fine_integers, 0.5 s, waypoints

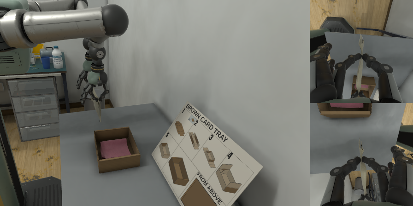R 392 -70 180, -2 0 -100, -100 2 2, 0, tips 0 -10 145, 23 78 145, 0 6 147, -23 78 145. L 394 119 181, -1 0 -100, 100 -3 -1, 0, tips 0 11 145, 23 -77 145, 0 -6 147, -23 -78 145. Base. Camera 222 -1063 670, 39 80 -45, 91 -40 8
39196,-6956,18008,21885,-22345,-256,0,0,-1040,14451,2303,7753,14507,0,637,14663,-2303,7752,14508,39393,11949,18057,-22468,-21879,66,0,0,1107,14484,2303,-7743,14484,0,-637,14706,-2303,-7793,14496,0,0,0

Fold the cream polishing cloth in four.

33194,-6037,17309,21996,-22173,-318,0,0,-261,14194,2303,7798,14530,0,-556,14109,-2303,7797,14531,33208,12936,17370,-22264,-22023,129,0,0,344,14219,2303,-7752,14477,0,575,14164,-2303,-7802,14489,-3,1,3
